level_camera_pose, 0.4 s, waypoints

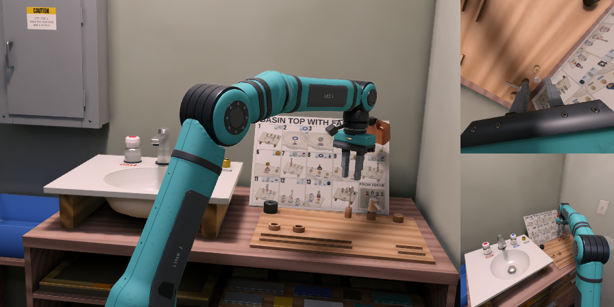R 356 371 1482, -1 100 0, -67 0 75, 32. Base. Camera 1328, 1 21 98, 100 -3 0
R589593621499600500433500575032 B500500500

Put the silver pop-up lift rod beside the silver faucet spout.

R589602621
